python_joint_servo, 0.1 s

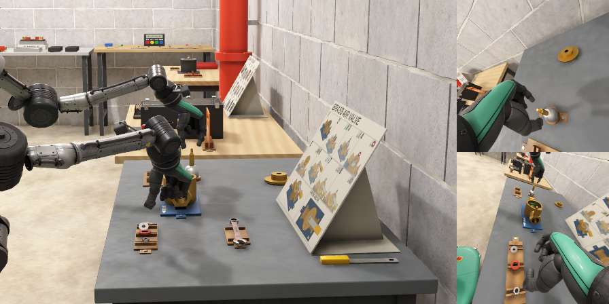R joints 30 53 -33 96 91 -67 -30, 447 -202 79, -22 19 -96, 59 81 3, 22, tips 16 21 107, 17 72 107, 6 43 74, -10 40 66, -21 39 60. L joints 44 26 -22 76 13 -78 37, 634 316 110, 0 1 -100, -90 -43 0, 25, tips 15 -19 124, 15 -74 125, 7 -44 74, -10 -40 66, -22 -39 59. Torso joints 339. Base. Camera 190 -1790 534, 25 95 -20, 97 -25 0
right.servo_j([0.517, 0.927, -0.576, 1.681, 1.592, -1.173, -0.524])
right.gripper.move(0.022)
right.move_thumb(0.016, 0.021, 0.107)
right.move_index(0.017, 0.072, 0.107)
right.move_middle(0.006, 0.043, 0.074)
right.move_ring(-0.010, 0.040, 0.066)
right.move_little(-0.021, 0.039, 0.060)
left.servo_j([0.759, 0.459, -0.389, 1.320, 0.223, -1.362, 0.650])
left.gripper.move(0.025)
left.move_thumb(0.015, -0.019, 0.124)
left.move_index(0.015, -0.074, 0.125)
left.move_middle(0.007, -0.044, 0.074)
left.move_ring(-0.010, -0.040, 0.066)
left.move_little(-0.022, -0.039, 0.059)
torso.move(0.339)
base.move(0.000, 0.000, 0.000)

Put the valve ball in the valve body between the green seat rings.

right.servo_j([0.522, 0.912, -0.609, 1.707, 1.567, -1.203, -0.640])
right.move_index(0.017, 0.073, 0.107)
left.servo_j([0.756, 0.459, -0.388, 1.323, 0.222, -1.360, 0.652])
left.move_index(0.016, -0.074, 0.125)
left.move_little(-0.021, -0.039, 0.059)
